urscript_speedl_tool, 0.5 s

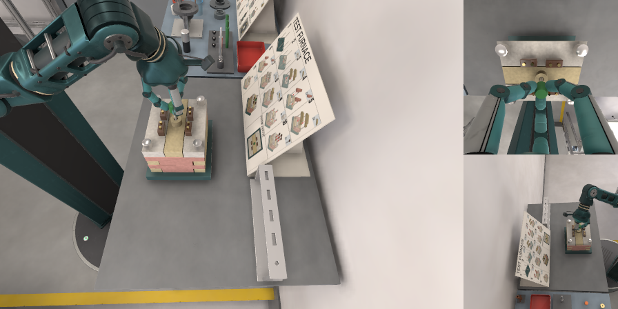R -120 404 389, 2 100 1, -48 2 -88, 16, tips 0 -16 152, 15 9 152, -14 8 152. Base. Camera 605, 4 85 53, 100 -5 0

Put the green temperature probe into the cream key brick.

speedl(in_tool([-0.003, 0.003, 0.054, 0.00, 0.00, 0.00]), a=5)
rq_move(253)
set_thumb([0.000, 0.000, 0.000])
set_index([0.000, 0.000, 0.000])
set_middle([0.000, 0.000, 0.000])
set_base([0.000, 0.000, 0.000])
